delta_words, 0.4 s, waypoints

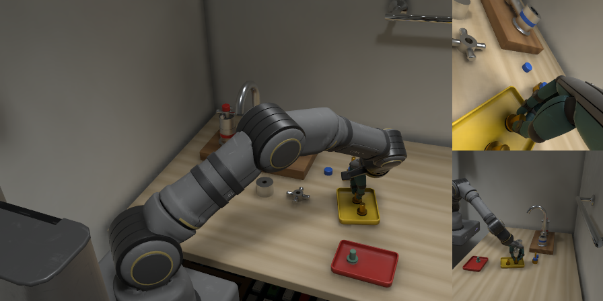R 249 731 917, 0 100 0, -8 0 100, 6, tips 13 29 104, 17 48 106, 4 45 104. Base. Camera 763, -4 54 84, 100 8 0

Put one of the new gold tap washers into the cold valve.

R left 42 up 80 away 59 close 6t502507498i500493497m500500501 B500500500
